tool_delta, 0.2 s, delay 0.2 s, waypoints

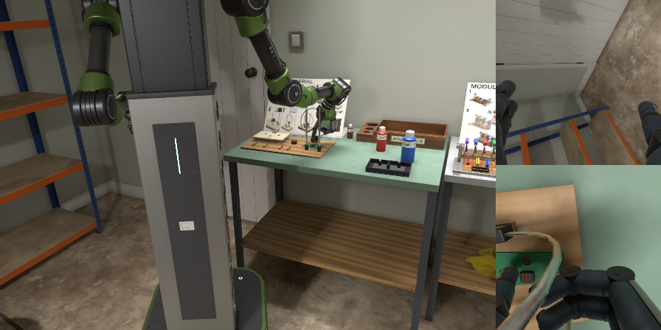R 335 574 1699, 8 99 -8, 86 -11 -50, 37, tips 0 -75 145, 12 -22 98, -12 -22 97. L -451 466 1576, 1 50 87, 0 87 -50, 126, tips 0 75 145, 12 -74 147, -12 -74 147. Base. Camera 1367, -2 37 93, 100 6 0

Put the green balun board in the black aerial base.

R502501516500500500499i500500500m500500500 L500500499500500501500t500500500i500500500m500500500 B500501500
